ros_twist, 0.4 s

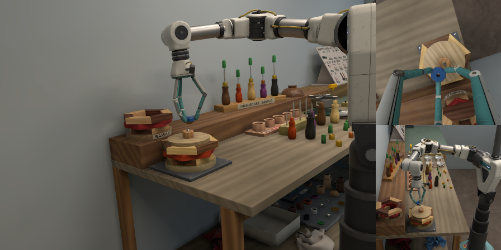R 562 -90 170, -7 0 -100, 95 32 -6, 34, tips 0 -23 198, 20 12 199, -21 12 199. Base. Camera 78 956 403, 41 -88 -22, -91 -41 -7

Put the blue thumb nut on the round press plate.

twist: {linear: {x: -0.008, y: 0.041, z: -0.006}, angular: {x: 0.01, y: 0.00, z: 0.44}}
gripper: {position: 0.019}
thumb: {thumb_x: 0.000, thumb_y: 0.000, thumb_z: 0.000}
index: {index_x: 0.000, index_y: 0.000, index_z: 0.000}
middle: {middle_x: 0.000, middle_y: 0.000, middle_z: 0.000}
cmd_vel: {linear: {x: 0.000, y: 0.000}, angular: {z: 0.000}}
